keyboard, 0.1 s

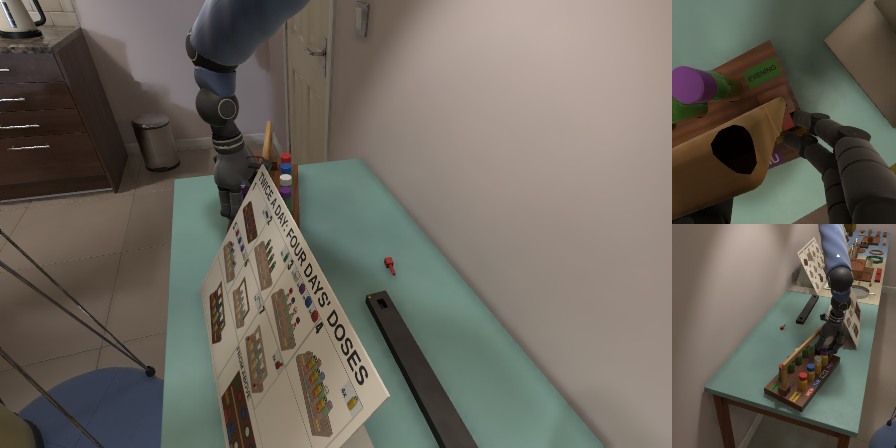R -174 483 620, 14 99 0, -37 5 -93, 7, tips 0 -15 175, 15 21 179, -15 9 175. Camera 543, 4 62 78, 100 -6 0

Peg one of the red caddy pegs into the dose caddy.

> z6 thumb 0 -1 0
